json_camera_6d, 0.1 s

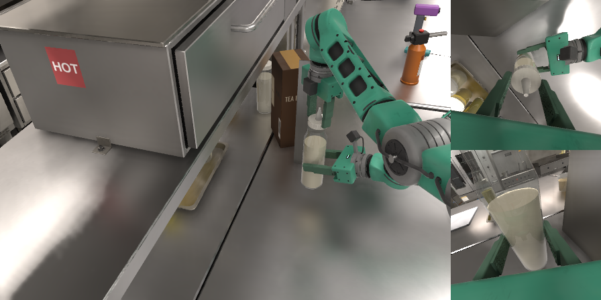R 239 28 1180, -80 -8 60, 54 -55 64, 60. L 242 -78 1091, 6 79 61, 44 53 -72, 53. Base. Camera 900, -6 -79 -62
{"right": {"position": [0.239, 0.028, 1.180], "rotation": [-0.275, -0.833, -0.481, 0.540, -0.547, 0.639], "gripper": 0.060}, "left": {"position": [0.242, -0.078, 1.091], "rotation": [0.896, -0.314, 0.314, 0.440, 0.531, -0.725], "gripper": 0.053}, "base": [0.000, 0.000, 0.000]}

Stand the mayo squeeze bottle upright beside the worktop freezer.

{"right": {"position": [0.239, 0.027, 1.180], "rotation": [-0.273, -0.832, -0.483, 0.540, -0.548, 0.639], "gripper": 0.051}, "left": {"position": [0.242, -0.072, 1.097], "rotation": [0.896, -0.314, 0.313, 0.439, 0.531, -0.725], "gripper": 0.044}, "base": [0.000, 0.000, 0.000]}
